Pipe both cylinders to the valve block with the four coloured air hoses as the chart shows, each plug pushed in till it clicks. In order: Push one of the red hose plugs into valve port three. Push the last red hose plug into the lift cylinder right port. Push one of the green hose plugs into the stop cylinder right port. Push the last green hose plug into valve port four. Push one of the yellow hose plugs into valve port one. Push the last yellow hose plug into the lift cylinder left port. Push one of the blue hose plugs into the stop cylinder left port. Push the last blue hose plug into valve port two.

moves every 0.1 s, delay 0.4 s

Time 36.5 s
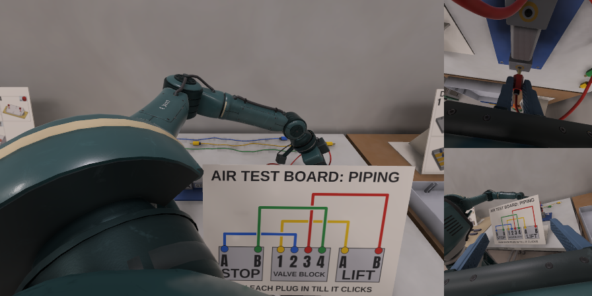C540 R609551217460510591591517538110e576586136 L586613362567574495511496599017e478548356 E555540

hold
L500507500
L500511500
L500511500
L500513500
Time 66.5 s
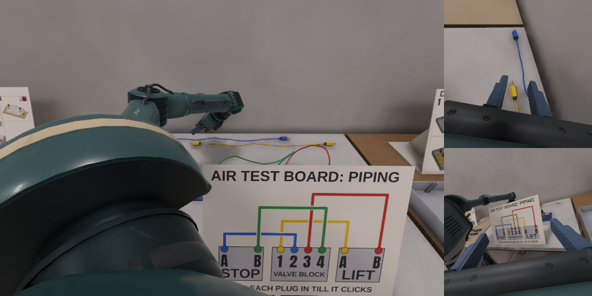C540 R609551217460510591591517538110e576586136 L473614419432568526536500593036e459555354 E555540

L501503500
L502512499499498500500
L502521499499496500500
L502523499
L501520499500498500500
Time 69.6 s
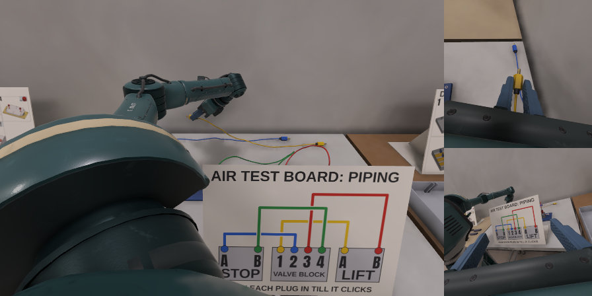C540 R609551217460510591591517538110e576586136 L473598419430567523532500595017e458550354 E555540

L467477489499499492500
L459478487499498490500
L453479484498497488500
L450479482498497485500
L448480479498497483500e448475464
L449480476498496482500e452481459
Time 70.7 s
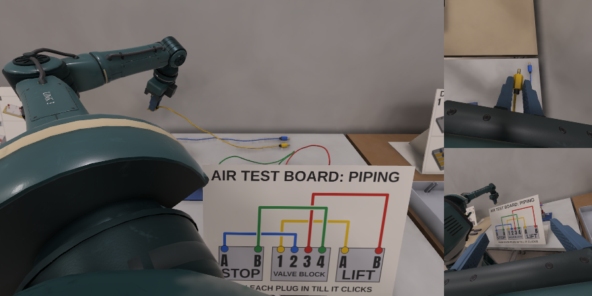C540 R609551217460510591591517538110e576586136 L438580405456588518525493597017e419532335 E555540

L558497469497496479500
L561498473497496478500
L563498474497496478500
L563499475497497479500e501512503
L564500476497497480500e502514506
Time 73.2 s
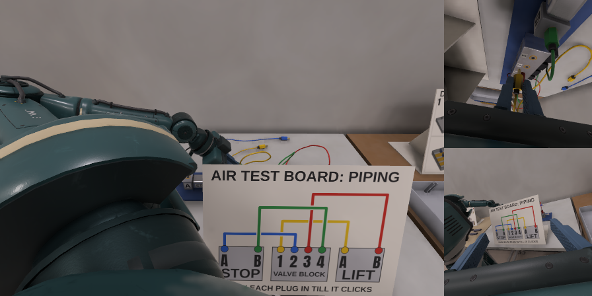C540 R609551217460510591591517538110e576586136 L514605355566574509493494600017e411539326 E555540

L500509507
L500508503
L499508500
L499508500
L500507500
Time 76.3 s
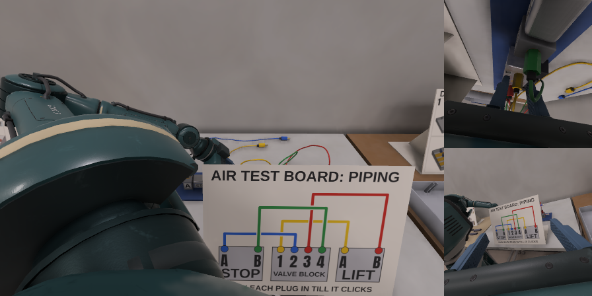C540 R609551217460510591591517538110e576586136 L514616362567574507493497600030e417539332 E555540

L490460516488488498500
L499460522481482497500
L506465524478478496500
L511470523477476496500
L514474522476476496500e513501517
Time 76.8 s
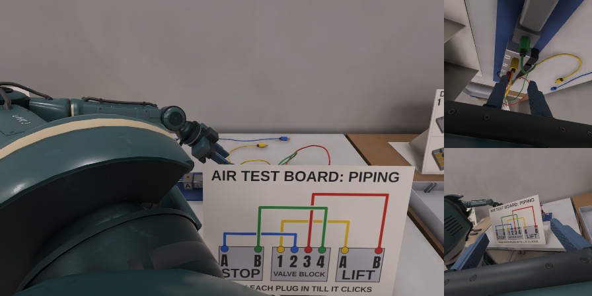C540 R609551217460510591591517538110e576586136 L506601365568573508487502599036e409540322 E555540

L516477521476476496500
L518480521476476496500
L519483520476475496500
L520485520476475496500
L520488520477476497500
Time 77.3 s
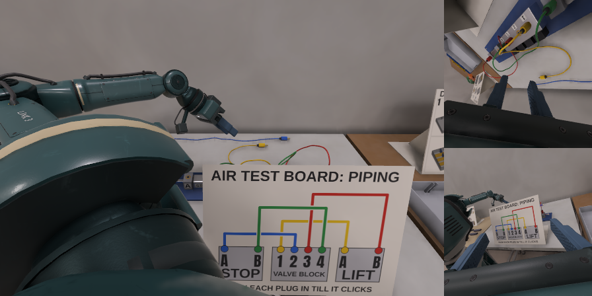C540 R609551217460510591591517538110e576586136 L510584377571570506451543576036e412539326 E555540

L520493521477476497500
L521498521476475496500
L521501521476475496500
L520506521476475496500
L519510520477475496500
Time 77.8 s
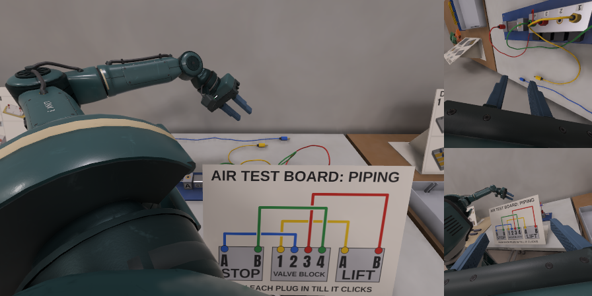C540 R609551217460510591591517538110e576586136 L521576387573568507433570522036e420538336 E555540

L517514519477475496500
L516517519476475496500
L515520518476475496500
L514523517477475496500
L513524517477475496500
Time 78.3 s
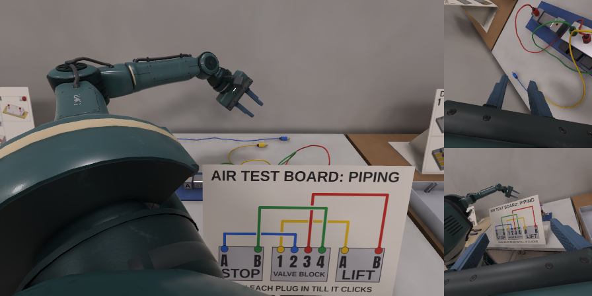C540 R609551217460510591591517538110e576586136 L531578398575566511443571460036e431538344 E555540

L512526517477476496500
L512528516477476496500
L512532515477477497500e526506509
L511533515478478497500
L509534514481480497500
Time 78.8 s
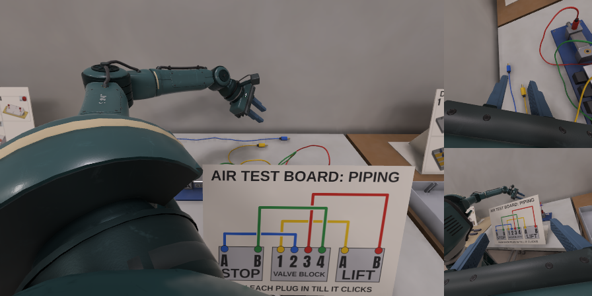C540 R609551217460510591591517538110e576586136 L539590408574565515478545413036e442541350 E555540

L507536510484483497500
L505533507491489498500
L503528504496495500500
L501516502
hold
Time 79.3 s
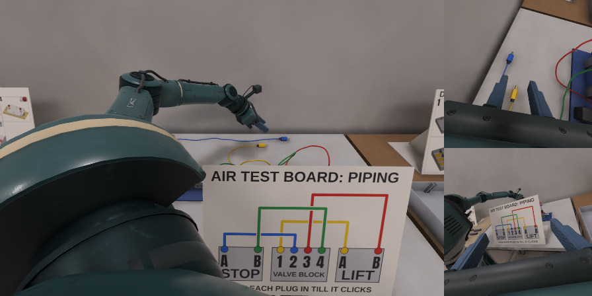C540 R609551217460510591591517538110e576586136 L545608416572567517517506402036e456546354 E555540

hold
hold
L500500500
L500502500
L498511497
L495520495
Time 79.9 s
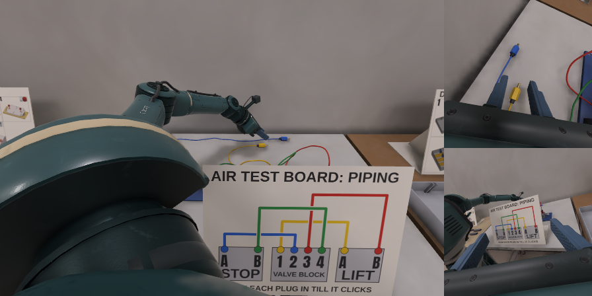C540 R609551217460510591591517538110e576586136 L546617418572568518524500403036e462552355 E555540

L496524496
L498521498e501518496
L500517499
L499513500
L500506500
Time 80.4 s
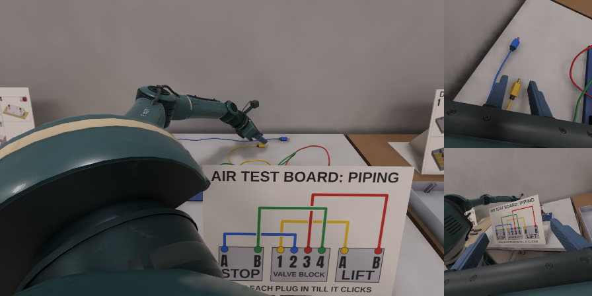C540 R609551217460510591591517538110e576586136 L545623416571568518524500403036e462554354 E555540

hold
hold
L500500500500500499464
hold
L500500500500500500500
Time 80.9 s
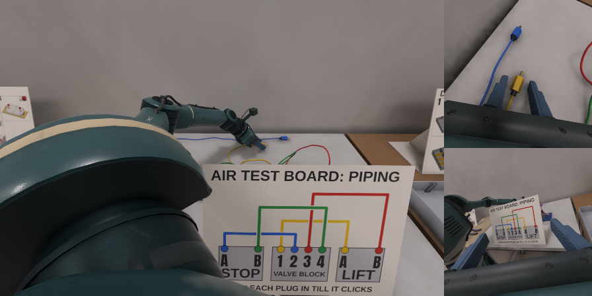C540 R609551217460510591591517538110e576586136 L545630416571568518524500403036e464560353 E555540

L500500500
hold
hold
L500498500
L500484500
L500467501
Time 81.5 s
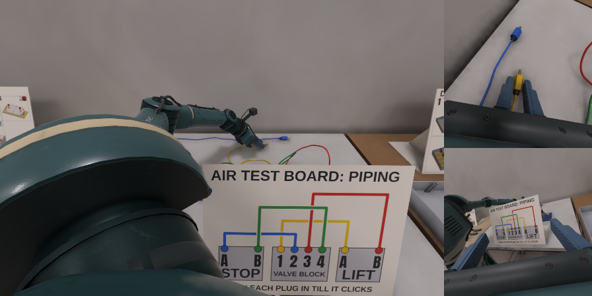C540 R609551217460510591591517538110e576586136 L545629416572567518524500403017e463560353 E555540

L500453501
L500447500
L500445500
L501449500
L501468500
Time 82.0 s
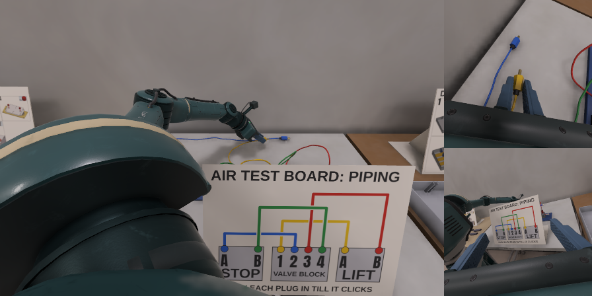C540 R609551217460510591591517538110e576586136 L545620416572567518524500403017e461556354 E555540

hold
L500500500
hold
hold
L502488494507507501500
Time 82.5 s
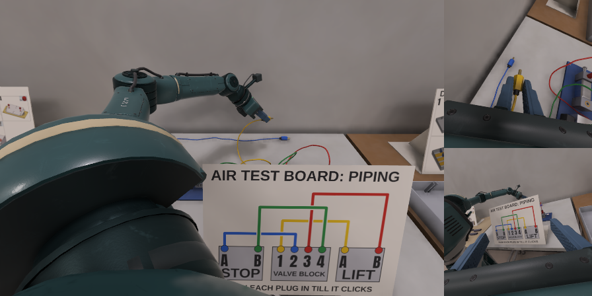C540 R609551217460510591591517538110e576586136 L545597416572567518524500403017e454545354 E555540

L504476488514514502500
L506471483518518502500
L507473480520521501500
L508476478522523502500
L507479478522523502500
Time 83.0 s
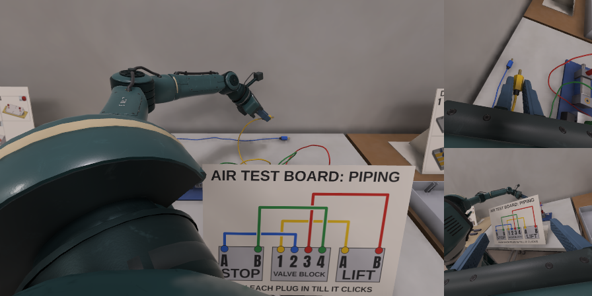C540 R609551217460510591591517538110e576586136 L545594414572567518518507402017e453545353 E555540

L507481478522523502500
L507483479523523502500
L507484479523524502500
L506486479523524502500
L506487478523524502500
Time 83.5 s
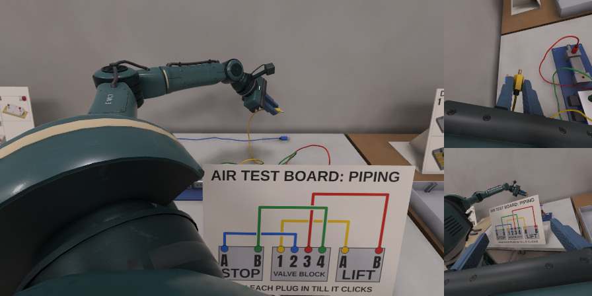C540 R609551217460510591591517538110e576586136 L549581403576564514479545413017e447542352 E555540

L506489478523523502500e498496500
L507490478523523502500e499495501
L507492478522524502500
L506495477522524502500
L506496476523524502500
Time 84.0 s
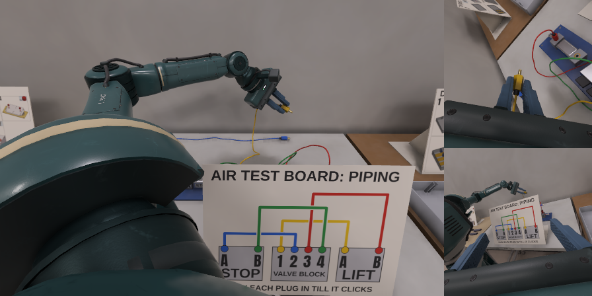C540 R609551217460510591591517538110e576586136 L552573392578562508447573457017e444541351 E555540

L506498476523523502500
L506501476523523502500
L506504477523523503500
L506506477523524503500
L505510476523524502500
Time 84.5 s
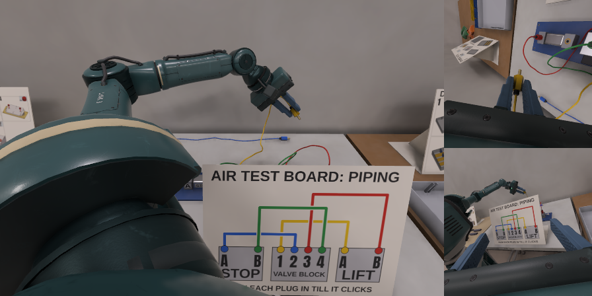C540 R609551217460510591591517538110e576586136 L556570379577564502437576517017e444540351 E555540

L504513477523523502500
L504517478523523502500
L504520480522523502500
L503525482522523502500
L502529485522523502500
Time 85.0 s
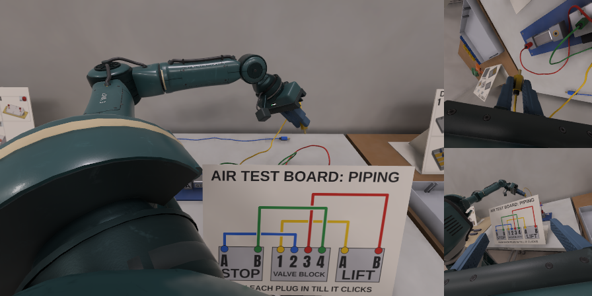C540 R609551217460510591591517538110e576586136 L559573367573568498453553570017e445540351 E555540

L500533488520521502500
L500535492518518502500e505503502
L500534494511511501500
L500531497505504500500
L499528498
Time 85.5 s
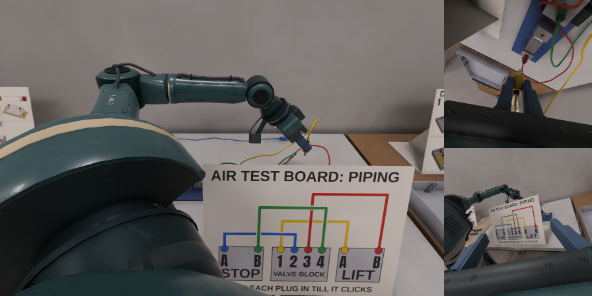C540 R609551217460510591591517538110e576586136 L561586357569572497489515598017e448542352 E555540

L499522499500500500500
L500513500
hold
hold
hold
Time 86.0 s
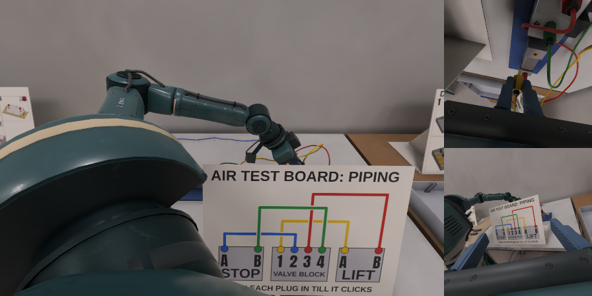C540 R609551217460510591591517538110e576586136 L561603355568574498502500600017e450545353 E555540

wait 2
L499505508500500499500
L499511515501500498500
L499513516501500498500
L500511513500500499500
L500509507
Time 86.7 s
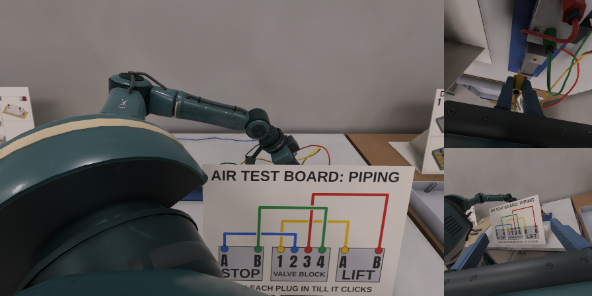C540 R609551217460510591591517538110e576586136 L561605355568574498502500600017e451546353 E555540

L500509502
L500508500
L500508500
L500507500
L500507500
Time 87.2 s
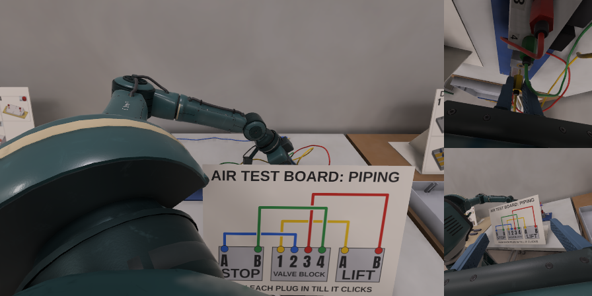C540 R609551217460510591591517538110e576586136 L561611362569572498502500600017e452548353 E555540

hold
L498505500
hold
hold
L498507500
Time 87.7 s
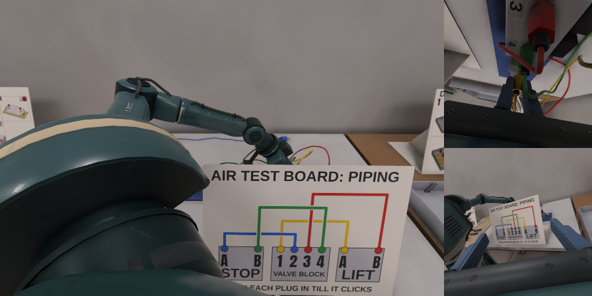C540 R609551217460510591591517538110e576586136 L561614362570572499502500600017e453549353 E555540

L498510500
L498511500
L498512500
L498512500
hold
hold
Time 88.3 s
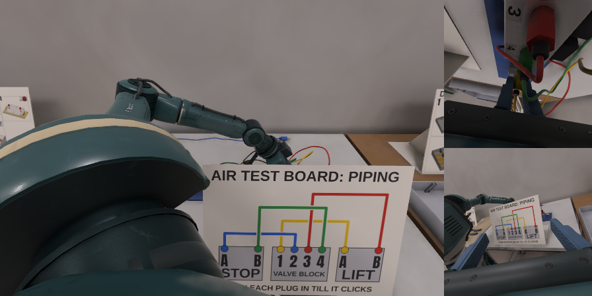C540 R609551217460510591591517538110e576586137 L561616362570571499502499600017e453550353 E555540

hold
hold
L499503500
L499499500
L499498500
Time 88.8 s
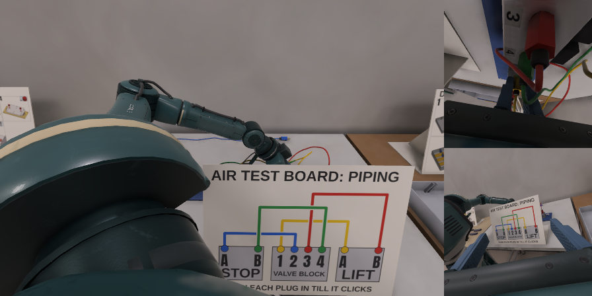C540 R609551217460510591591517538110e576586137 L561617362571571499502499600017e453550353 E555540

hold
hold
L499498500500500500514
L499498500500500500513
hold
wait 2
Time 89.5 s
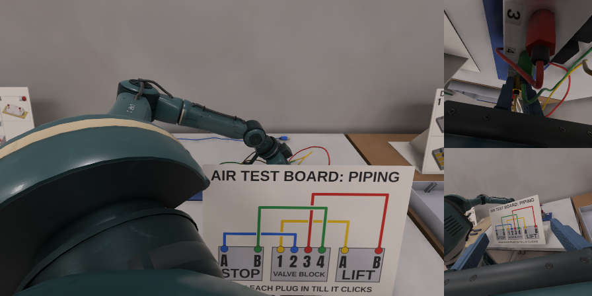C540 R609551217460510591591517538110e576586136 L561617362569572499502500600017e453550353 E555540

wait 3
L495494501500500500506
L487484502
L480473506
L476465510501501500500
L473461519505502502500
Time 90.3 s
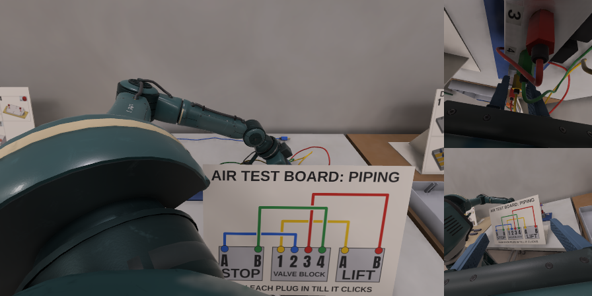C540 R609551217460510591591517538110e576586136 L561616362569572499502500600030e453550353 E555540

L471458529509503504500
L466462536513503506500
L459470541516503508500
L452480541517502509500
L446488539517500510500
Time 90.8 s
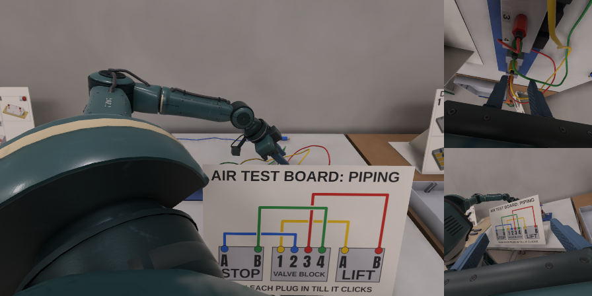C540 R609551217460510591591517538110e576586136 L550601367568573500503496600036e441543350 E555540

L443494536517499513500e476493483
L441499534516497515500e479495484
L440503533513495517500e483497486
L439506532511494520500
L439509529507493522500
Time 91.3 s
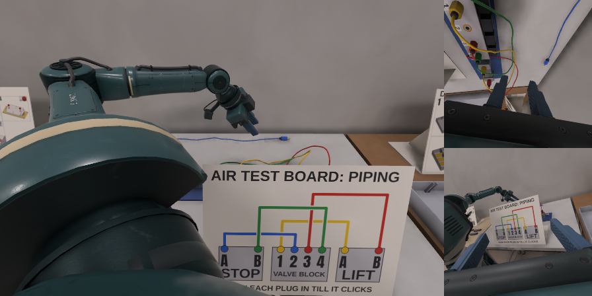C540 R609551217460510591591517538110e576586136 L526587387557580520509469595036e428537342 E555540

L440512527504492525500
L441513525501491527500
L442514523498491528500
L443514522496492528500
L445515521494493528500
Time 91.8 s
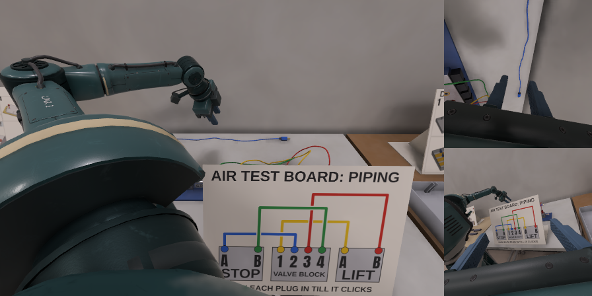C540 R609551217460510591591517538110e576586136 L493589404526587542515454587036e420535335 E555540

L445516520493494529500
L446518519492495529500
L449520518492496527500
L453521517492497524500
L458523515493498520500
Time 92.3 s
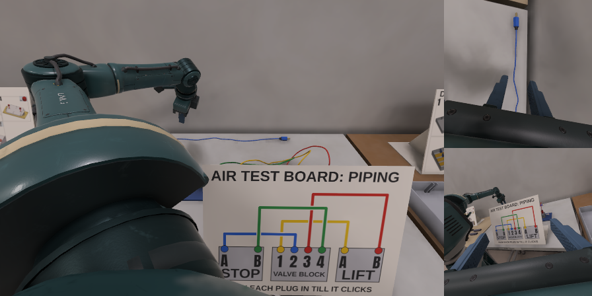C540 R609551217460510591591517538110e576586136 L462596416474589538523468592036e426536341 E555540

L465525513495499517500
L474526510496499512500
L484527507498500506500
L492521504
L498511501
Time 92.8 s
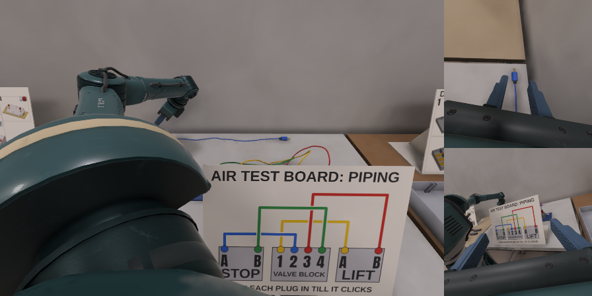C540 R609551217460510591591517538110e576586136 L435607425434572522525494597036e440544349 E555540

L500503500500500500500
hold
hold
L503512501
L504522501
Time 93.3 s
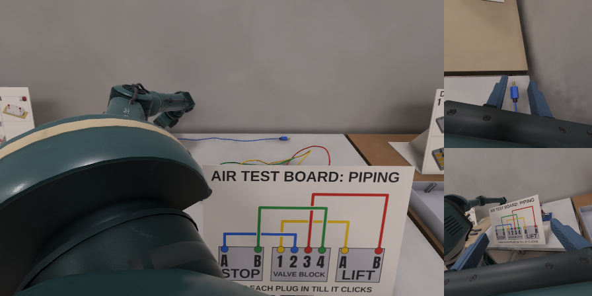C540 R609551217460510591591517538110e576586136 L426618429426565519525500597036e449552351 E555540

L503525500
L501520500
L500516500
L500512500
hold
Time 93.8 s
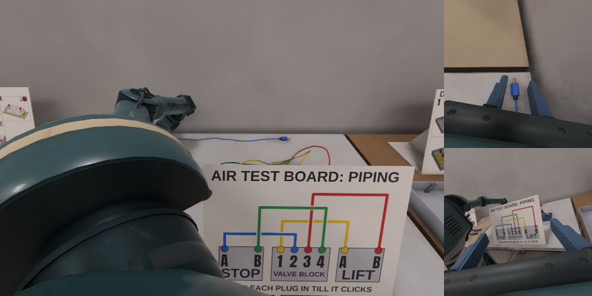C540 R609551217460510591591517538110e576586136 L427622429426565519525500597036e453556352 E555540

L500502500
hold
L501500500500500500464
hold
hold
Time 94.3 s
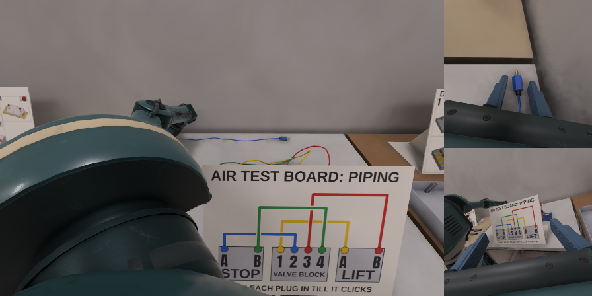C540 R609551217460510591591517538110e576586136 L427630429426565519525500597036e458562351 E555540

hold
hold
hold
L500491500
L500476500e482477502
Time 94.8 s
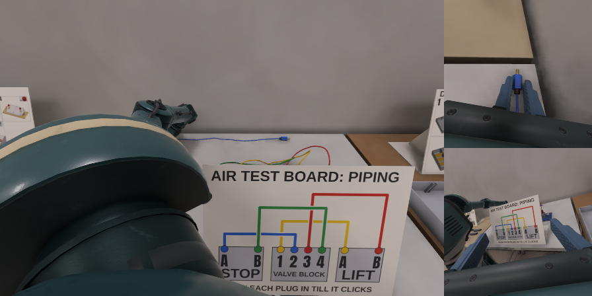C540 R609551217460510591591517538110e576586136 L428630429426565519525500597018e459562352 E555540

L499460500
L499450500
L500445500
L500444500
L499457500
